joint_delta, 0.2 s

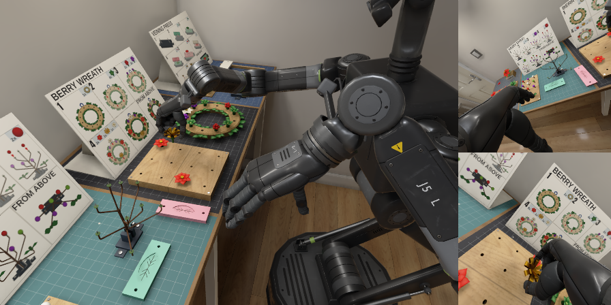R joints 80 23 -56 89 35 -99 61, 623 -126 107, 1 0 -100, 97 -25 1, 25, tips 15 18 124, 14 72 125, 7 44 68, -10 41 61, -22 41 55. L joints 101 77 -50 122 87 -100 43, 401 338 271, 0 0 -100, -100 0 0, 96, tips 15 12 123, 21 -106 124, 4 -106 125, -13 -107 122, -28 -104 102. Torso joints 197. Base. Camera 480 663 633, -4 -80 -61, -100 4 2

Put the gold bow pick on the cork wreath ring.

R470579523613524462518485t500505499i501495499m500500500r500500500l501500500 L502499501499500498500500 T499 B500500500
